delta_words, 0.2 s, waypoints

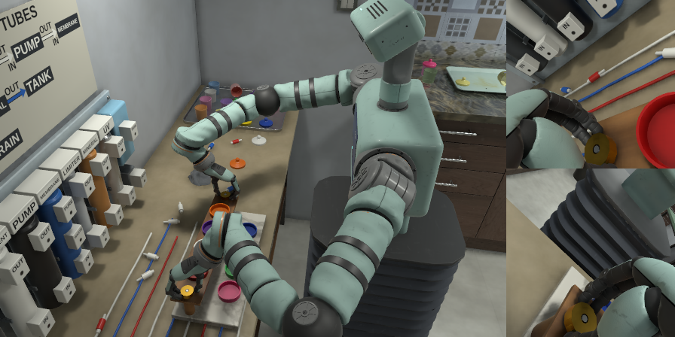R -83 772 931, 0 100 0, 96 0 -26, 28, tips 12 19 105, 20 59 105, 5 60 105. L -150 773 586, 0 100 0, 96 0 29, 28, tips 13 -19 104, 20 -60 105, 5 -59 105. Base. Camera 1727, 0 59 81, 100 0 0

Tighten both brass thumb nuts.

R right 0 cw 6 close 8t500504500i500496500m500496500 L right 0 cw 6 close 6t500499500i500504500m500504500 B500500500
